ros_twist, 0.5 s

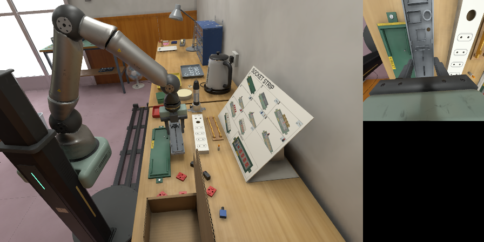R 125 -437 58, 0 -1 -100, 24 -97 1, 54. Base. Camera -508 -584 575, 80 15 -58, 14 -99 -6

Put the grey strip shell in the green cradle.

twist: {linear: {x: -0.125, y: 0.113, z: -0.035}, angular: {x: 0.00, y: -0.01, z: -0.06}}
gripper: {position: 0.048}
cmd_vel: {linear: {x: 0.000, y: 0.000}, angular: {z: 0.000}}
